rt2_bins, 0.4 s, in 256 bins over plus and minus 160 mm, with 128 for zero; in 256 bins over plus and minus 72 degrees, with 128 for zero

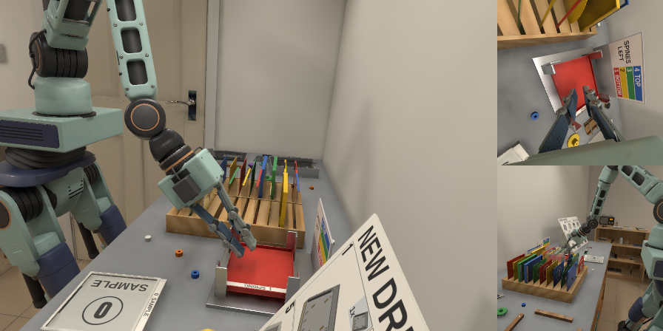R 568 -253 874, 64 0 -76, 76 2 64, 17. Base. Camera 628 -742 1178, -11 95 -29, 99 14 7

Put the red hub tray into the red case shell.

0 131 140 152 122 129 150 224 128 128 128
